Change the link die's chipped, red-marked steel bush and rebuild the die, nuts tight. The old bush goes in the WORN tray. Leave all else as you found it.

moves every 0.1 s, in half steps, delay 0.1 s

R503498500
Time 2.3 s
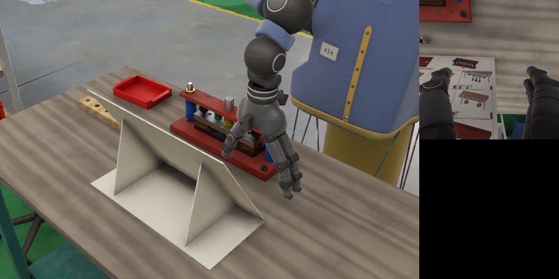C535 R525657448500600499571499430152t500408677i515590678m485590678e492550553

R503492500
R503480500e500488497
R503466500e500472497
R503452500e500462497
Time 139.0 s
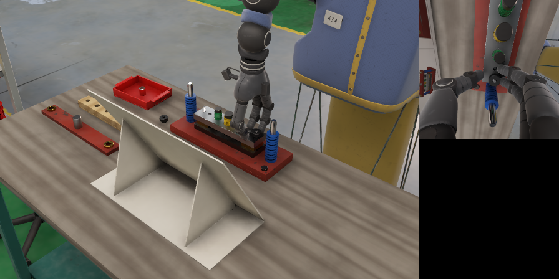C535 R526672507500600500561499579031t500477676i515526678m485535680e459544582

R523498511499464501500m500489498e506496497
R515498514499478501500t500498500m500491498
R507498507m500497500
R504498501t500499500m500501500
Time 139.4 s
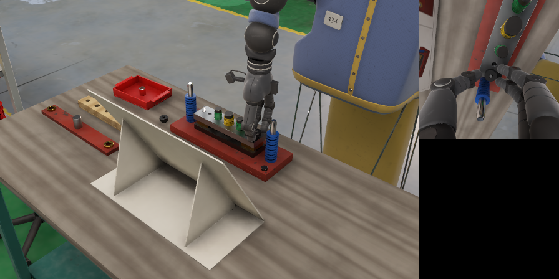C535 R529672507500600500544500590030t500473677i515527678m485524678e461543579

hold
Rt500504500i500495500m500496500
Rt500505500i500494500m500496500
R504498501500498500500t500505500m500496500
Rt500505500i500494500m500496500
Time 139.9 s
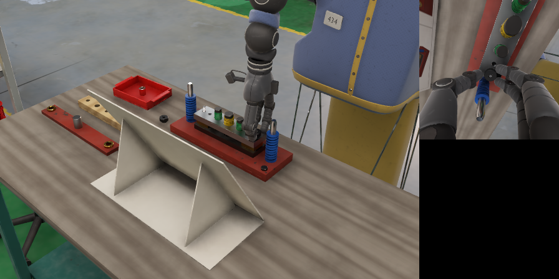C535 R529672507500600500543500590023t500477677i515522678m485522678e461543579

Rt500505500m500496500
Rt500501500i500499500m500501500
Rt500512495i500491496m500492497
R503500500t500523489i500482492m500483493
Rt500527487i500479491m500480492
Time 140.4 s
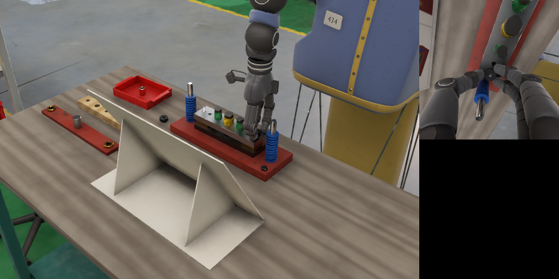C535 R529672507500600500543500590016t500480676i515518678m485519677e461543579

R503498500
R503498500500504500500t500528487i500477491m500480492
R503498500500520500500i500477490
R503498500500538500500
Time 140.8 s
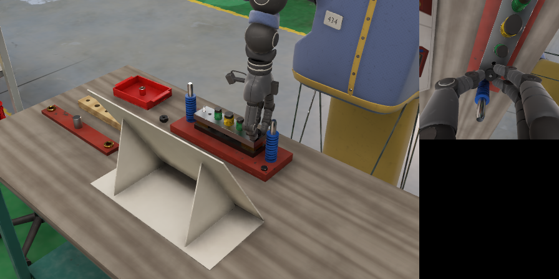C535 R529672507500600500546500589015t500481676i515518678m485518677e461543579

R503498503499552501500e493508504
R503496503499562501500t500526488i500478491m500481493
R504496501500564500500
R504498501500558500500t500526488i500481492m500482493e492510503
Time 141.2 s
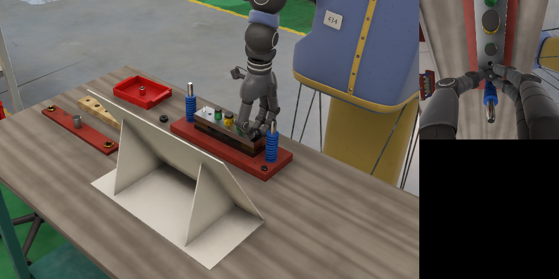C535 R529672508500600500577500564014t500481676i515516677m485518677e460545579

R504498498500536500500t500524488i500484493
R506498497500514500500t500523489i500487494
Rt500522490i500488495m500481493
Rm500482493
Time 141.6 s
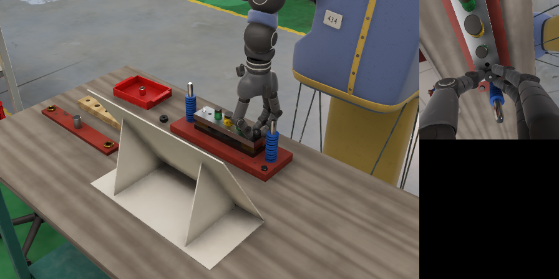C535 R529672508500600500589500547015t500480676i515515677m485520678e459546580

Rt500516493i500491496m500486495
Rt500506498i500497499m500495499
Rt500499500i500501500m500501500
Rt500498500i500502500m500502500
Rt500497500i500503500m500503500
Rt500497500i500504500m500504500
Rt500494500i500510500m500505500
Rt500494500i500511500
